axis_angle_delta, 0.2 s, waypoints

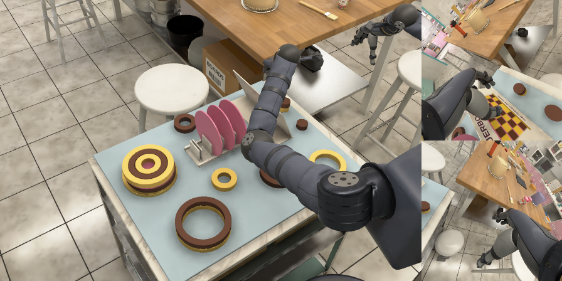R 660 -230 262, 0 0 -100, 100 0 0, 96, tips 15 -12 123, 21 106 124, 4 106 125, -13 107 122, -28 104 102. L 698 67 172, 2 0 -100, -98 20 -2, 52, tips 15 -13 124, 24 -80 126, 7 -80 126, -10 -41 66, -21 -39 59. Base. Camera -323 652 1128, 64 -21 -74, -31 -95 0

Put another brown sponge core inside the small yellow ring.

right position: 0.0 0.0 0.0; thumb: 0.0 0.0 0.0
left position: 1.2 -3.4 -3.9; rotation: -0.20 0.98 0.03 0.6; gripper: 5.2; thumb: 0.0 0.0 0.0; index: 0.0 0.0 0.0; ring: 0.0 0.0 0.0; little: 0.1 0.0 -0.1
base: 0.0 0.0 0.0
